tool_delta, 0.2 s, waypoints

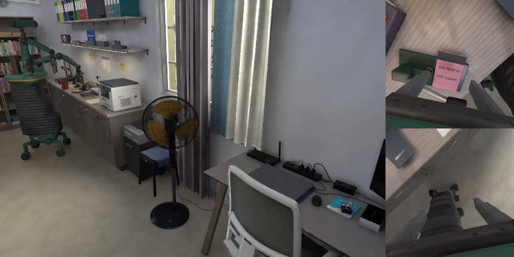R -1835 533 3426, 0 100 0, 23 0 -97, 110. L -1795 791 3966, -16 99 7, -40 0 -92, 93. Base. Camera 1740, 0 37 93, 100 0 0

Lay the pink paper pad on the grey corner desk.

R500500500 L509499543500498500517 B500500500
